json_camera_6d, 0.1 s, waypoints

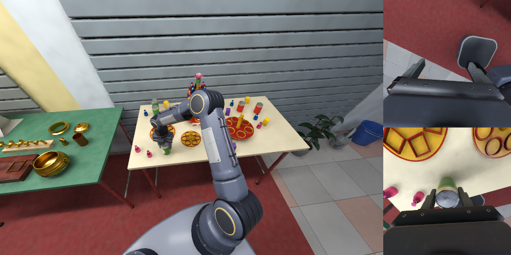R -161 117 836, 0 68 73, 99 9 -8, 53. L -483 477 354, 0 68 73, 85 -39 36, 110. Base. Head -28 47. Camera 761, 0 -68 -73
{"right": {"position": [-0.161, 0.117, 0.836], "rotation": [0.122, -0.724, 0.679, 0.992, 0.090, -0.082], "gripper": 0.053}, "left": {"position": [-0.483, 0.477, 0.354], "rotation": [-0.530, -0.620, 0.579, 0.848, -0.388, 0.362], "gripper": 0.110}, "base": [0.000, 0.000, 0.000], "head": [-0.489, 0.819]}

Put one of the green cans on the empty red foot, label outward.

{"right": {"position": [-0.161, 0.086, 0.802], "rotation": [0.115, -0.728, 0.676, 0.993, 0.085, -0.078], "gripper": 0.048}, "left": {"position": [-0.483, 0.477, 0.354], "rotation": [-0.524, -0.624, 0.580, 0.852, -0.380, 0.361], "gripper": 0.110}, "base": [0.000, 0.000, 0.000], "head": [-0.489, 0.819]}
